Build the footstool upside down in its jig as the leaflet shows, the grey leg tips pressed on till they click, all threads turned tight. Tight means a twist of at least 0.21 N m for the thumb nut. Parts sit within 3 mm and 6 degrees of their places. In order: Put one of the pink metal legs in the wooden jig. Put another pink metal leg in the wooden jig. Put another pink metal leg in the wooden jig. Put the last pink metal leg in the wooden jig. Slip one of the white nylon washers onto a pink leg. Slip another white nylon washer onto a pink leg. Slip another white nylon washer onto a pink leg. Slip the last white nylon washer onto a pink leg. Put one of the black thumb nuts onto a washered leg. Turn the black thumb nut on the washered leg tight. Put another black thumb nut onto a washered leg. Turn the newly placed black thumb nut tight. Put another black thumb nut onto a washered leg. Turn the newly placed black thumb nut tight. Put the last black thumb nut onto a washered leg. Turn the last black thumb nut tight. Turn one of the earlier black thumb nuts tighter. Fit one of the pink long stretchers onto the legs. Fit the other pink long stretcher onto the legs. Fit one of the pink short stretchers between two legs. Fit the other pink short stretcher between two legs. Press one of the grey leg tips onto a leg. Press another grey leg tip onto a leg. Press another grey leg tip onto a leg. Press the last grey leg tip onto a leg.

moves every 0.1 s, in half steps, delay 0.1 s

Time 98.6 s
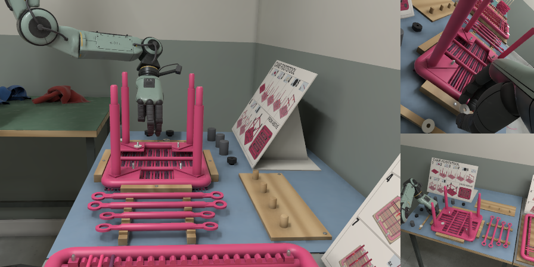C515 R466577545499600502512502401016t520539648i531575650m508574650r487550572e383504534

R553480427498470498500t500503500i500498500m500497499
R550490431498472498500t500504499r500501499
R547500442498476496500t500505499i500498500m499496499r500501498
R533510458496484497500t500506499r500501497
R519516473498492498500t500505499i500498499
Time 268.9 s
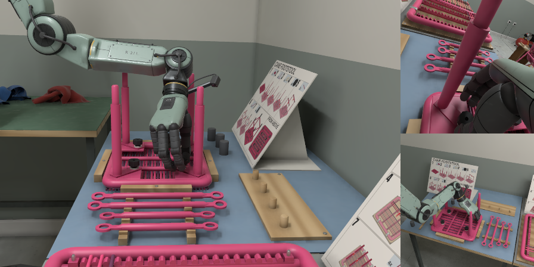C515 R490579475519598492463500407043t517520650i530582650m508582650r487548579e401508515

R490498467t504506500
R479498476t499508499
R474500485t496509499
R469502498t494508499
R471502510t493506499
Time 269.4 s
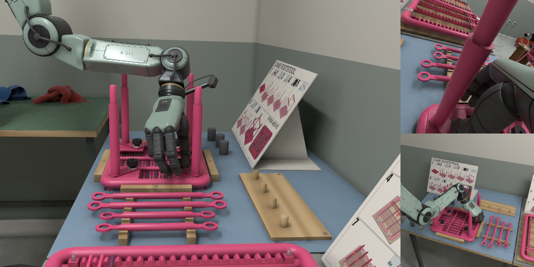C515 R487579468520598492463500407034t525529649i530582650m508583650r487548579e399509513

R474502521t492502499
R486504532t492498500
R500504536t493494500
R514504534t495490502
R528504527t498486503
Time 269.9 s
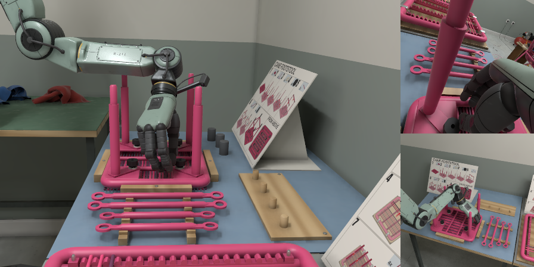C515 R482579474520598492462500407022t516541646i530582650m508583650r487548579e394512515

R534502514t502486503
R534502500t507486503
R535500488t511489503
R525500475t515496502
R514498468t514503501
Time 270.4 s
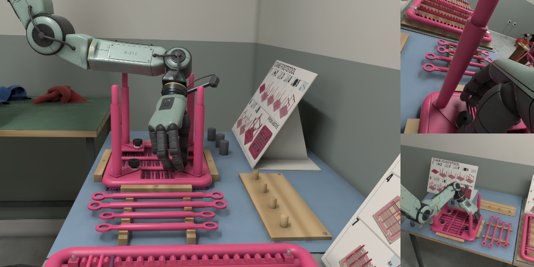C515 R489579475519598492463500407043t513520649i530582650m508582650r487548579e401509515

R494500468t509506499
R481498474t504508499
R472500485t501509499
R469500494t497510499
R477500495t495507499
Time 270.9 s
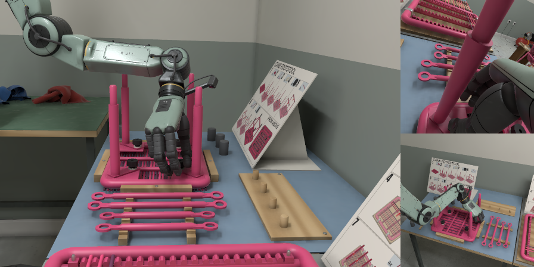C515 R487579468520598492463500407036t529527649i530582650m508582650r487548579e399509513

R485498494t493504499
R494488497t492501499
R500480500t495499500
R505482507500496500500t497498500
R508486515500490500500t499497501
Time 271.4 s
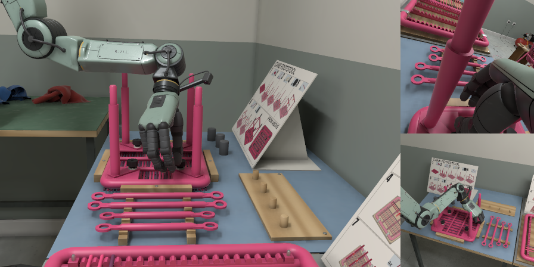C515 R484576467520598492463500407031t520533648i530582650m508582650r487548579e396511513

R509492521500482502500
R509498523500474502500
R509500523500470502500
R509500523500468502500
R509500523500468502500
